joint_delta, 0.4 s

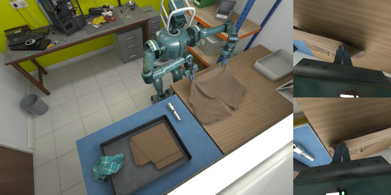R joints 97 32 -78 121 84 -87 87, 407 -38 166, 34 22 -91, -8 97 21, 5. L joints 115 79 -96 124 100 -79 43, 407 281 174, 34 -23 -91, 10 97 -21, 4. Torso joints 285. Base. Camera 905 -645 1021, -50 21 -84, 44 90 -4

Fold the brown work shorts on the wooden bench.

R549556548489513510428501 L537459550460527519501496
